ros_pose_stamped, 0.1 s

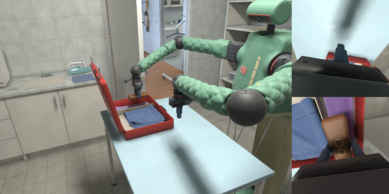R 741 -520 123, 0 0 -100, 19 -98 0, 59. L 584 23 203, 0 0 -100, 99 17 0, 0. Base. Camera 957 1034 808, -16 -90 -41, -98 20 -4
right_pose: {position: {x: 0.7409, y: -0.5196, z: 0.1234}, orientation: {x: 0.995, y: 0.096, z: -0.001, w: 0.001}}
right_gripper: {position: 0.0594}
left_pose: {position: {x: 0.5836, y: 0.0232, z: 0.2032}, orientation: {x: 0.646, y: 0.763, z: 0.000, w: 0.003}}
left_gripper: {position: 0.0000}
base: {forward: 0.0000, left: 0.0000, turn_left: 0.000}

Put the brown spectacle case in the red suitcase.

right_pose: {position: {x: 0.7698, y: -0.5225, z: 0.1097}, orientation: {x: 0.996, y: 0.087, z: -0.001, w: 0.000}}
right_gripper: {position: 0.0535}
left_pose: {position: {x: 0.5838, y: 0.0233, z: 0.2027}, orientation: {x: 0.646, y: 0.763, z: -0.001, w: 0.003}}
left_gripper: {position: 0.0004}
base: {forward: 0.0000, left: 0.0001, turn_left: 0.000}
